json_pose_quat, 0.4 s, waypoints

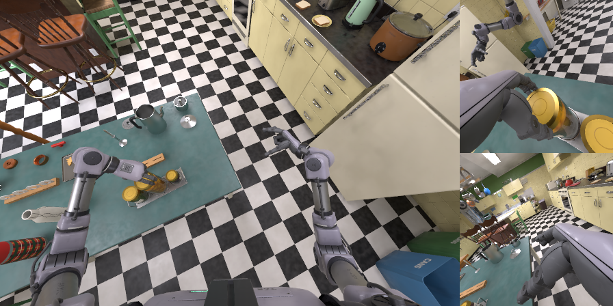R 504 -173 276, 6 88 -47, 100 -7 0, 96, tips 15 -12 123, 26 106 124, 5 107 125, -11 40 66, -27 38 59. L 370 384 195, 0 0 -100, 23 97 0, 77, tips 16 -1 124, 25 -94 125, 5 -93 126, -12 -43 56, -28 -40 51. Base. Camera 216 -2 888, 37 -1 -93, -3 -100 0
{"right": {"position": [0.504, -0.173, 0.276], "rotation": [0.350, -0.628, -0.586, -0.374], "gripper": 0.096, "thumb": [0.015, -0.012, 0.123], "index": [0.026, 0.106, 0.124], "middle": [0.005, 0.107, 0.125], "ring": [-0.011, 0.040, 0.066], "little": [-0.027, 0.038, 0.059]}, "left": {"position": [0.370, 0.384, 0.195], "rotation": [0.001, -0.116, -0.993, 0.000], "gripper": 0.077, "thumb": [0.016, -0.001, 0.124], "index": [0.025, -0.094, 0.125], "middle": [0.005, -0.093, 0.126], "ring": [-0.012, -0.043, 0.056], "little": [-0.028, -0.040, 0.051]}, "base": [0.000, 0.000, 0.000]}

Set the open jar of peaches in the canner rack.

{"right": {"position": [0.505, -0.172, 0.276], "thumb": [0.015, -0.011, 0.123], "index": [0.026, 0.106, 0.125], "ring": [-0.012, 0.040, 0.065], "little": [-0.027, 0.037, 0.059]}, "left": {"position": [0.370, 0.385, 0.181], "rotation": [-0.003, -0.116, -0.993, -0.001], "gripper": 0.063, "thumb": [0.021, -0.052, 0.114], "index": [0.023, -0.068, 0.124], "middle": [0.005, -0.069, 0.122], "little": [-0.027, -0.039, 0.052]}}
